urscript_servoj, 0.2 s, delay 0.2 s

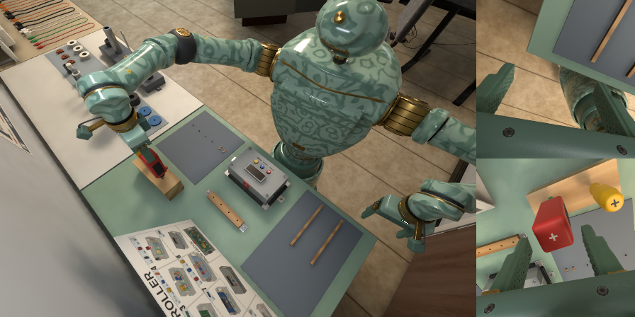R joints 129 35 -108 55 -115 127 -10, 611 -331 1106, 0 0 -100, -27 -96 0, 58. L joints 135 78 -112 131 140 -115 90, 375 334 986, 0 1 -100, 0 -100 -1, 90. Torso joints 250. Base. Camera 735 71 1616, -42 -28 -86, -56 83 0
servoj([2.2574, 0.6056, -1.8859, 0.9648, -2.0102, 2.2133, -0.1758]) # right
rq_move(121) # right
servoj([2.3491, 1.3598, -1.9489, 2.2820, 2.4445, -2.0117, 1.5767]) # left
rq_move(46) # left
set_torso([0.250])
set_base([0.000, 0.000, 0.0000])

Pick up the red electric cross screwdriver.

servoj([2.2315, 0.6358, -1.8671, 1.0311, -2.0020, 2.1604, -0.2026]) # right
servoj([2.3488, 1.3583, -1.9489, 2.2814, 2.4447, -2.0113, 1.5771]) # left
set_base([0.000, 0.000, 0.0001])
